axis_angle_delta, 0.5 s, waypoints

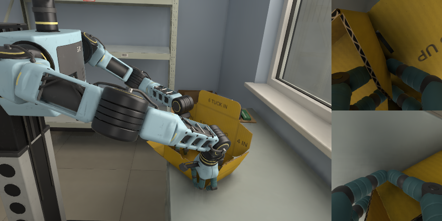R 549 -100 811, -4 34 -94, -28 90 34, 0, tips 18 -6 131, 19 7 131, -19 5 130, -19 -27 131. L 495 102 797, 3 0 -100, 0 100 0, 0, tips 20 5 130, 19 -8 130, -19 -2 129, -19 8 130. Base. Camera 411 -719 1331, 1 92 -38, 100 0 3

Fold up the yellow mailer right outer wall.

right position: 0.0 0.3 -1.0; rotation: -0.96 -0.27 -0.05 18.8; thumb: 0.0 0.2 -0.1; index: 0.0 -0.4 -0.2; middle: 0.0 -0.2 -0.1; ring: 0.0 0.4 -0.1
left position: -0.3 -0.1 -1.2; rotation: -0.11 -0.99 -0.06 0.6; gripper: 0.0; thumb: -0.1 -1.5 -0.7; index: 0.0 2.1 -1.1; middle: 0.0 1.7 -1.1; ring: 0.0 -2.0 -1.0
base: 0.0 0.0 0.0
